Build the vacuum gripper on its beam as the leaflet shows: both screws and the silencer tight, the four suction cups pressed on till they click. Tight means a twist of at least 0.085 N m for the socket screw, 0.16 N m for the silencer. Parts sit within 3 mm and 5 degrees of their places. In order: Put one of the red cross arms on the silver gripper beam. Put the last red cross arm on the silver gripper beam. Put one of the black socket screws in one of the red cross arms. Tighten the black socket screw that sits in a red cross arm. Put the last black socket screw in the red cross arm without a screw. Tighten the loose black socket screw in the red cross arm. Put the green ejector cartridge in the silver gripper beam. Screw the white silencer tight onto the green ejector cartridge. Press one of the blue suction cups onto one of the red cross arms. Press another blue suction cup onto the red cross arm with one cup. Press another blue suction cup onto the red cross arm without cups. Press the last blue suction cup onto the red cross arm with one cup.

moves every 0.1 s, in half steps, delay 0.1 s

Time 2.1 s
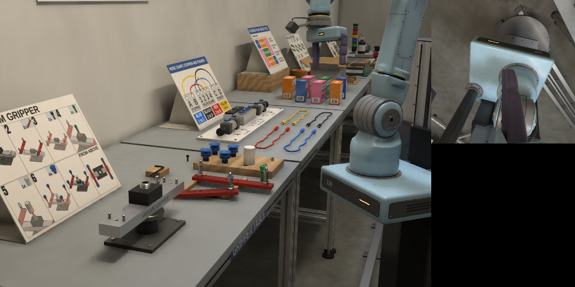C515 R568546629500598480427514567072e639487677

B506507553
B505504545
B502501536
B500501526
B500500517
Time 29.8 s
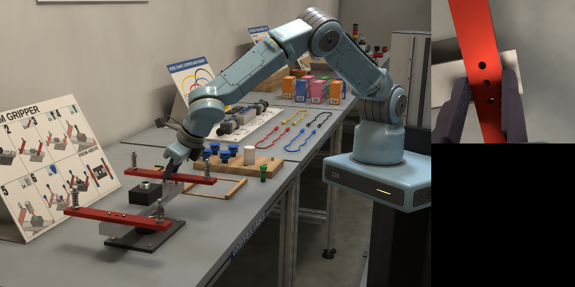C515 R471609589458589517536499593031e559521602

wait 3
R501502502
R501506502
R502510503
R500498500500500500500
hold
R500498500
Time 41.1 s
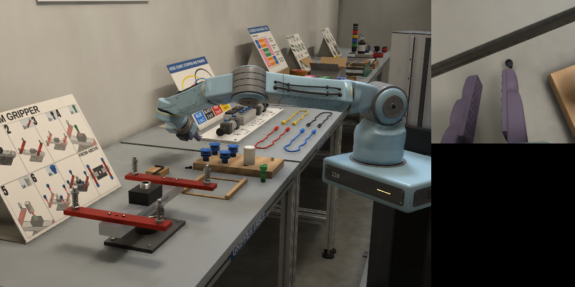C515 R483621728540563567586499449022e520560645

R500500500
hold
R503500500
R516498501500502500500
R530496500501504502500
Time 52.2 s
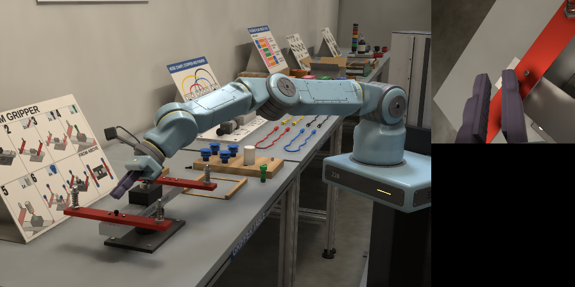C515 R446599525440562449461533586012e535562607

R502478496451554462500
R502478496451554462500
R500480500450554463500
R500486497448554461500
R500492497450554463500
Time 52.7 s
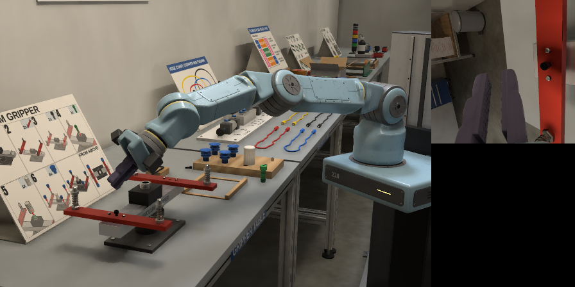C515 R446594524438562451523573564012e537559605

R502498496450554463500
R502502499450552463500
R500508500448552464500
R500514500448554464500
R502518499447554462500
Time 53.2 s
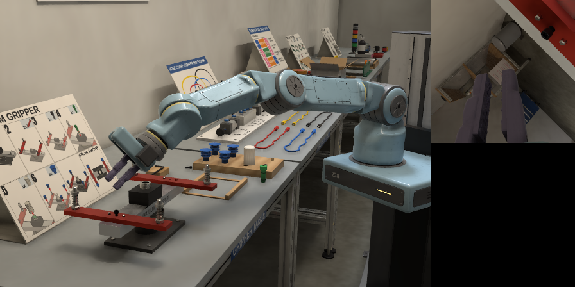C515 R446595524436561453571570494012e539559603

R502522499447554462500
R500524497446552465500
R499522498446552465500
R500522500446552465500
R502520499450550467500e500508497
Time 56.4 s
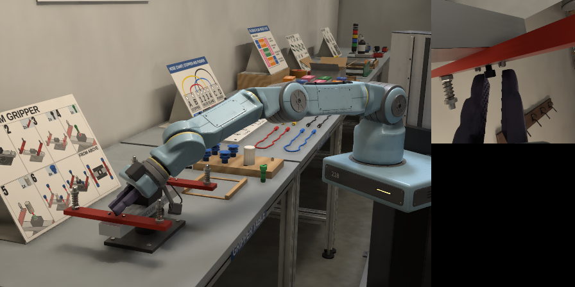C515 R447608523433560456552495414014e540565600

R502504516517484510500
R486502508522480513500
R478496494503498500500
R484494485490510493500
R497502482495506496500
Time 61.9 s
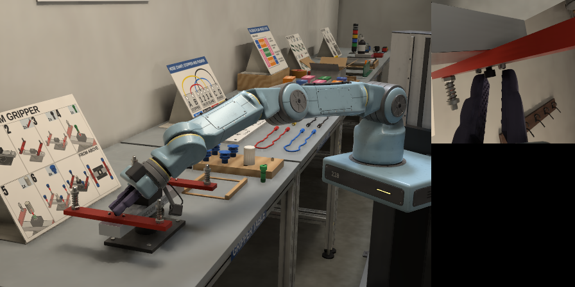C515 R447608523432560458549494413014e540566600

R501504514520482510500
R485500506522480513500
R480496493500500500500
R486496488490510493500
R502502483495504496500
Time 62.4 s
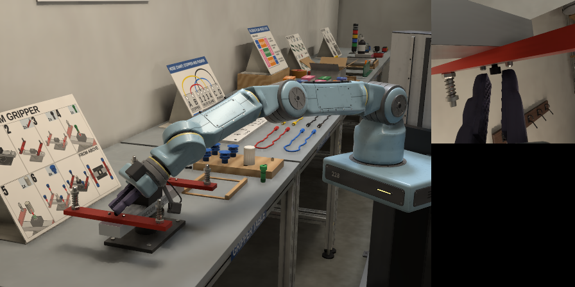C515 R446608523433561458552498415012e540567600

R515504484496502498500
R518502501488510494500
R520504513487512492500
R509506516507494502500
R491504512525478514500
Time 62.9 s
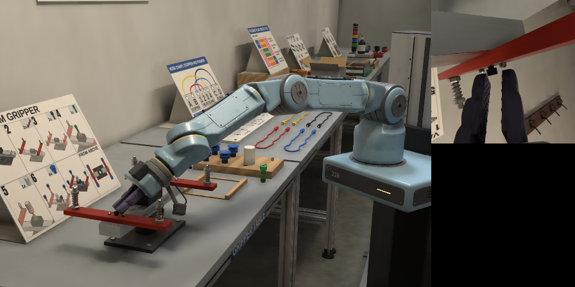C515 R449608524432560457548493413013e540560601

R480498503512490506500
R483496488491508494500
R492500483491508494500
R510506483
R518500494493506498500
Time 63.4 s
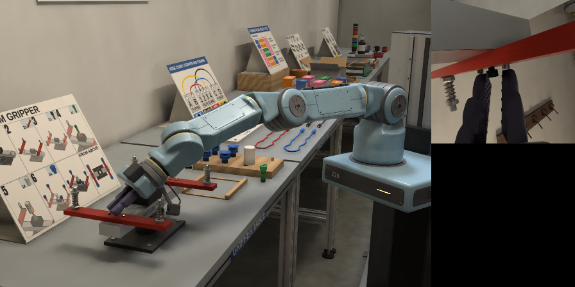C515 R446608522433561457552498415014e540569599

R520500507486512491500e497430520
R515502516495504496500e493444520
R501502514518482511500
R486500505522480513500
R479496496500500500500
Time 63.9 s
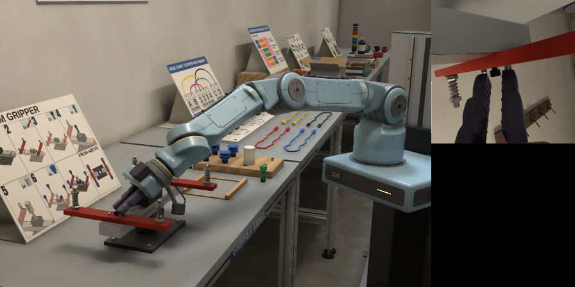C515 R448608524432560457555502416012e539559602

R488498487490510493500
R502504483495504496500
R515502486496502498500
R518500501488510494500
R518500511487510492500
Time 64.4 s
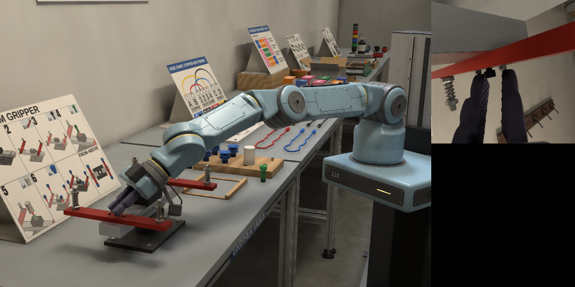C515 R447608523432560458549494413014e539564601

R506502515508492504500
R491502512525478514500
R482498499512492506500
R484496489491508494500
R495500484
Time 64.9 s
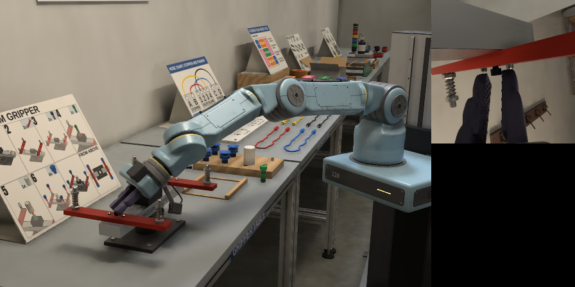C515 R447608524433561458554501416012e539563602

R511504484
R519502496492508496500
R520500510486514491500
R511500514500498500500
R494502512524478515500
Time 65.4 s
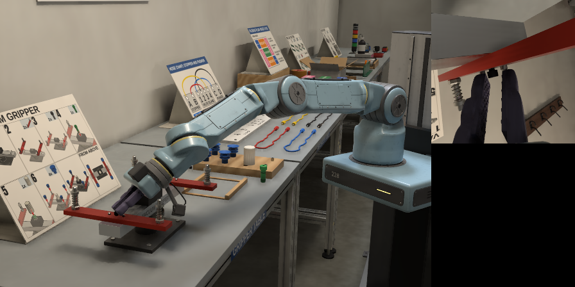C515 R449608524432560458547492412013e540561601

R482502503517484510500
R483496490494506495500
R491500492487512492500
R506504498496504498500
R508502501
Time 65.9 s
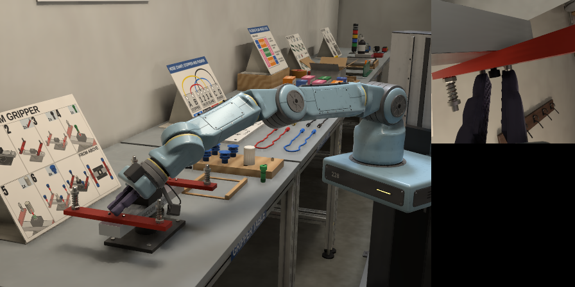C515 R446608523433560457552497414012e539567601

hold
R502502499
hold
hold
R504502505500498500500
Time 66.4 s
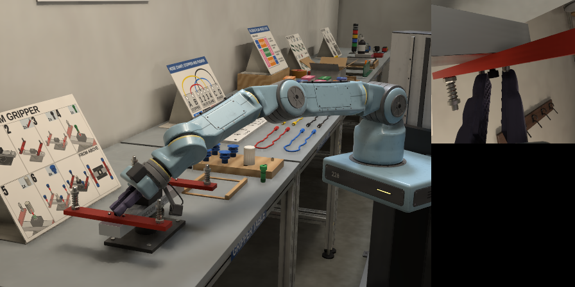C515 R447609523433560457552498415012e539564601

R508502507500496500500
R503498510509490506500
R493496508514486509500
R488496497501498502500
R483496490487512492500
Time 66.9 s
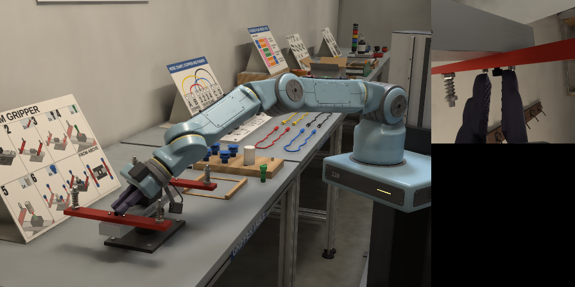C515 R447608524434560456557503418012e538562603

R492498483
R508502484
R516504495494506495500
R520502510486514491500
R512506516499502498500
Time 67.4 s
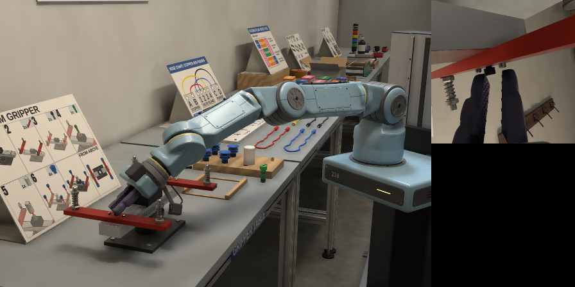C515 R448608523433560457549492413014e539561602

R496504515522478513500
R482500506518484511500
R481496492496504498500
R489498486490510493500
R505504484498502497500
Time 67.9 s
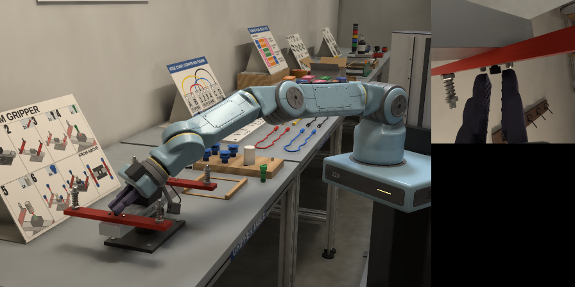C515 R446608523433560456554499416012e539565602

R517502490495504496500
R519500506486514491500
R516502515494506495500
R501504514518482511500
R486502508522480513500
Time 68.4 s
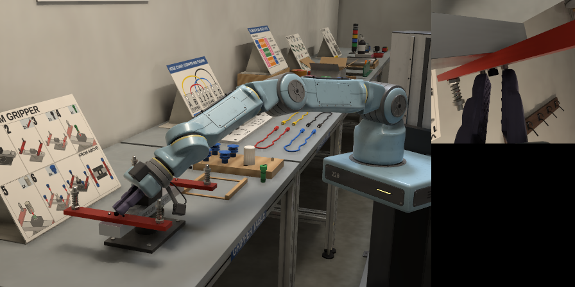C515 R448608524433560456554500416012e539560603

R481498494500500500500
R488498487488510494500
R502502483495506496500
R516502488496504498500
R520500503487510492500
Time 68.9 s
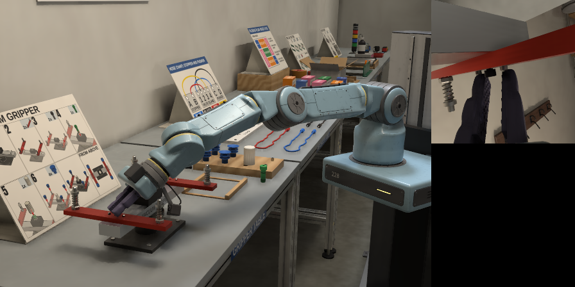C515 R447609522433560457552497415015e539567600

R515500514491506494500
R502504516516486508500
R487502510522480513500
R480498497503498500500
R486496488490510493500
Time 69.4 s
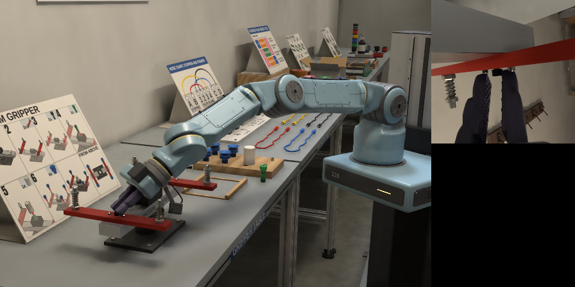C515 R447608524434561456556501417012e538565602

R500502483493506498500
R514502485496504498500
R518500501490510493500
R518500511487510492500
R506500515509492506500
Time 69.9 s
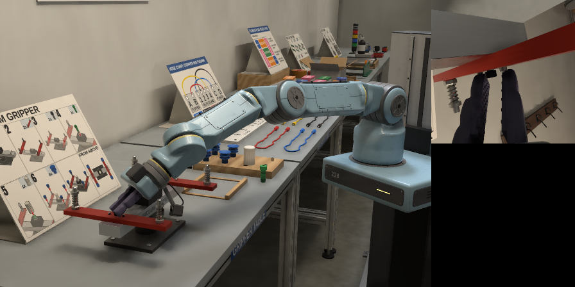C515 R448608524433560457549492413013e539561602

R491502512525478514500
R481500502509490506500
R484496489491508494500
R495500484
R511504484
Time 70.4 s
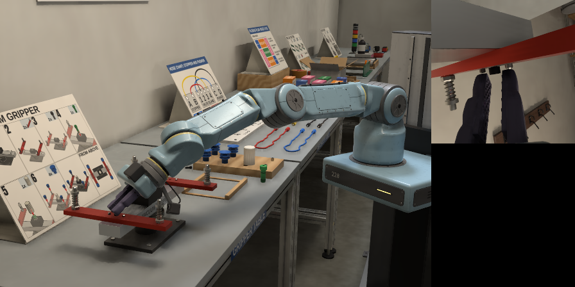C515 R446608523433561457553498415012e539569600

R518500497492506496500
R518500511486512491500
R509504516503498500500
R493504510524478515500
R482500503514486509500
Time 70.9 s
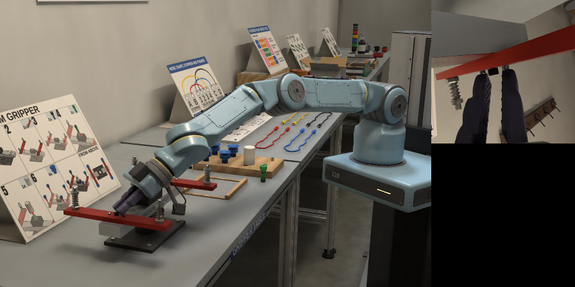C515 R448609524433560456556502417012e539561603

R485496494491508494500
R492500493
R506504498
R510504500500500500500
hold
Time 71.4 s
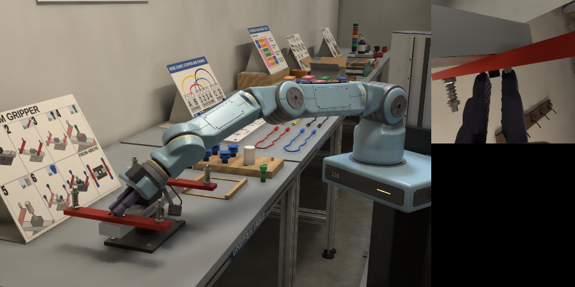C515 R447609523433560456553498415012e539564602

hold
hold
hold
R504500502500502500500
R506500505
R500498507508496504500
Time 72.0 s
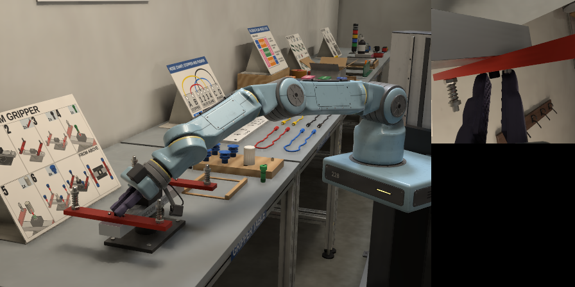C515 R448609524433560457553498415012e539563602

R494498509514490509500
R492500503
R490498500499502498500
R488498497491510494500
R486496495488512494500
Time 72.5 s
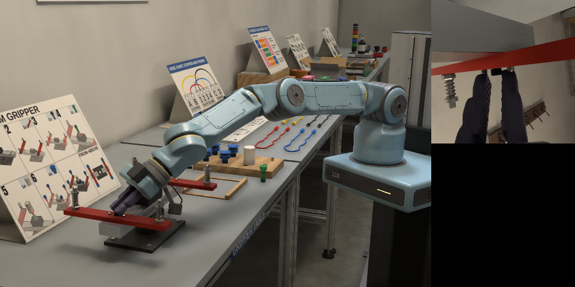C515 R447609524433561458555502416012e539563602

R492498496492508496500
R498500494
R504502492501498502500
R507504490
R508502491501498502500
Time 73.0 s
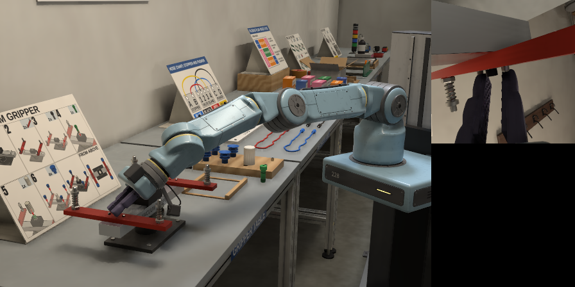C515 R446609522432560458552498414013e540570599

R510500493500500500500
R510500497495504496500
R512500503491508494500
R512500506490508493500
R512500506490508493500
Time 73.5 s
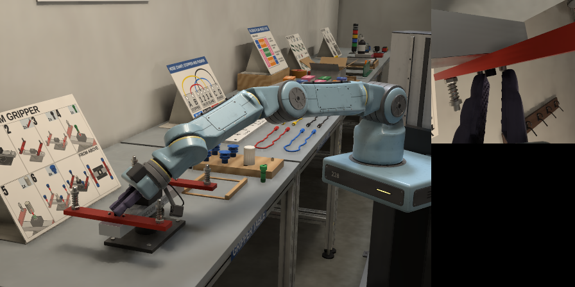C515 R448608523432560458548493412014e540563601

R508500504
R501500502507494502500
R492502503515486506500
R488502504517484510500
R488504504516484511500
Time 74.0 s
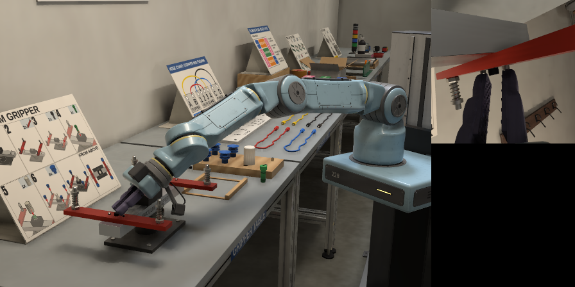C515 R448608524433561458552498414012e539561602

R490500500510490507500
R487498500496504498500
R489496498486514491500
R494498495488512494500
R500500493497504500500
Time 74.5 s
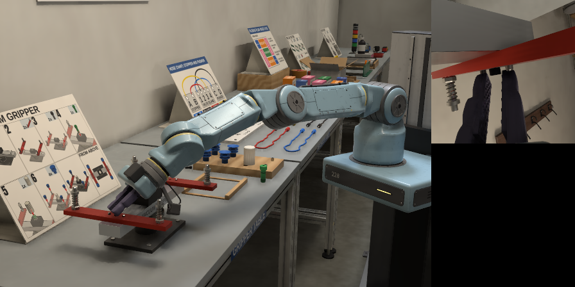C515 R445608523433561458551497414012e539569600

R507502490
R508502491502498503500
R507502492
R509502496499502498500
R510500500494506495500
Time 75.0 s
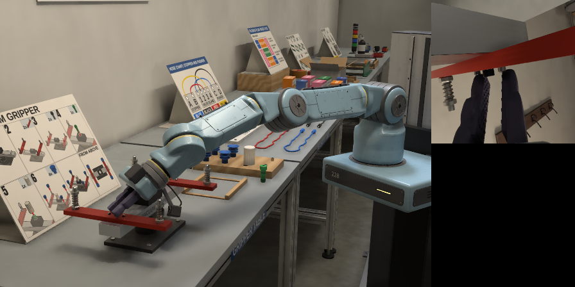C515 R447608522432560458551498414014e540569599

R512500506490508493500
R514502505490508493500e492464516
R514502505490508493500e492470516
R507502502498500497500e496486508
R499500498507492502500e499508498
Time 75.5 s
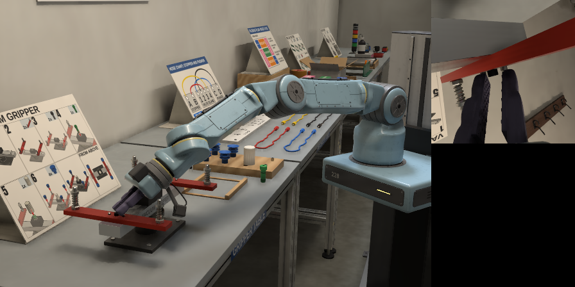C515 R449608524432560458545490411013e539561602

R490504497511490504500
R490504497509492506500
hold
R497504500501498502500
hold
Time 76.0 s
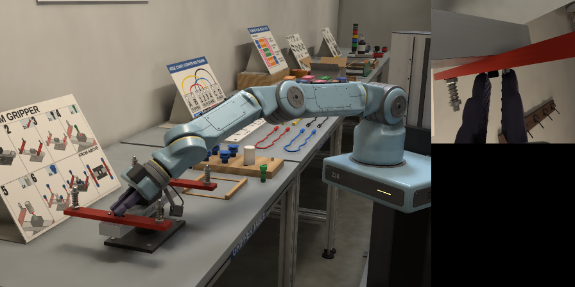C515 R447609523432560458551498414013e539565601

hold
R501500502499486498500
R501500502499472498500
R501500502500468500500
R504502499500470500500
